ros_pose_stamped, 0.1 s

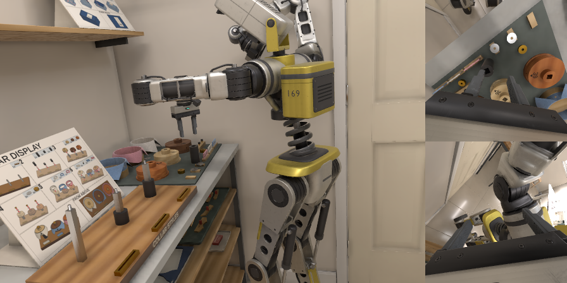R 176 -161 393, -72 -24 -64, -69 19 70, 110. L 426 134 151, 0 0 -100, 26 97 0, 50. Base. Camera -650 991 467, 71 -65 -26, -69 -71 -11
right_pose: {position: {x: 0.1765, y: -0.1610, z: 0.3926}, orientation: {x: 0.613, y: -0.668, z: -0.171, w: 0.385}}
right_gripper: {position: 0.1100}
left_pose: {position: {x: 0.4263, y: 0.1335, z: 0.1510}, orientation: {x: -0.132, y: -0.991, z: 0.000, w: 0.002}}
left_gripper: {position: 0.0497}
base: {forward: 0.0000, left: 0.0000, turn_left: 0.000}

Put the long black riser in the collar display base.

right_pose: {position: {x: 0.1764, y: -0.1609, z: 0.3926}, orientation: {x: 0.613, y: -0.668, z: -0.171, w: 0.385}}
left_pose: {position: {x: 0.4384, y: 0.1082, z: 0.1360}, orientation: {x: -0.132, y: -0.991, z: 0.002, w: -0.001}}
base: {forward: 0.0001, left: 0.0001, turn_left: 0.000}
